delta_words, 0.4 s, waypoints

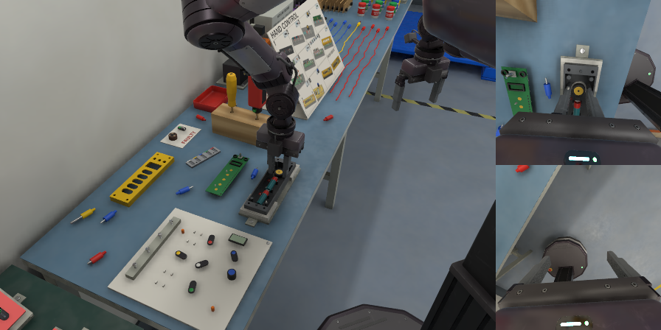R 446 557 957, 0 100 0, 94 0 33, 110. L 74 677 815, -1 100 0, 90 0 -43, 29. Base. Camera 1493, -1 63 78, 100 1 0

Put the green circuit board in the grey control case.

R right 0 L left 30 up 70 tipaway 0 B500500500
